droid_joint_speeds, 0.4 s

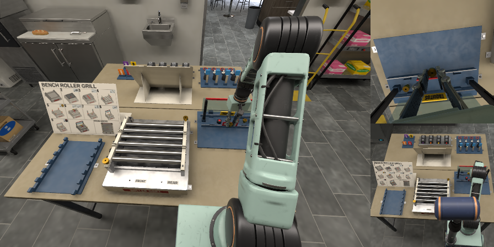R joints 5 43 -6 95 7 41 -24, 552 -91 77, 1 1 -100, -15 99 1, 24. Torso joints 441. Base. Head 3 50. Camera -3 138 715, 65 3 -76, 5 -100 0

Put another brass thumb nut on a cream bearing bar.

[-0.18, -0.15, 0.35, 0.00, -0.35, 0.13, -0.74, 0.89, 0.000, 0.000, 0.000, 0.000, 0.00, 0.00]
